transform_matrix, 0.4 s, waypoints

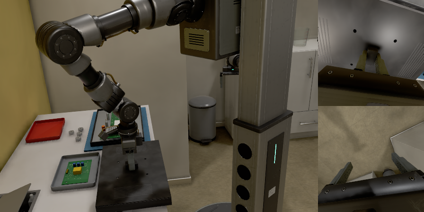R 425 -502 25, 0 0 -100, 74 68 0, 110. L 105 450 48, -1 0 -100, 84 -55 0, 23. Base. Camera -717 955 645, 73 -57 -37, -63 -77 -6
right matrix: -0.676 0.737 0.000 0.425 0.737 0.676 0.000 -0.502 0.000 0.000 -1.000 0.025; gripper: 0.110
left matrix: 0.548 0.837 -0.006 0.105 0.837 -0.548 -0.005 0.450 -0.007 -0.002 -1.000 0.048; gripper: 0.023
base: 0.000 0.000 0.000

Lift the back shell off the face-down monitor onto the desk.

right matrix: -0.676 0.737 -0.001 0.425 0.737 0.676 0.000 -0.503 0.001 0.000 -1.000 0.024
left matrix: 0.548 0.837 -0.006 0.106 0.837 -0.548 -0.004 0.450 -0.006 -0.003 -1.000 0.044; gripper: 0.000
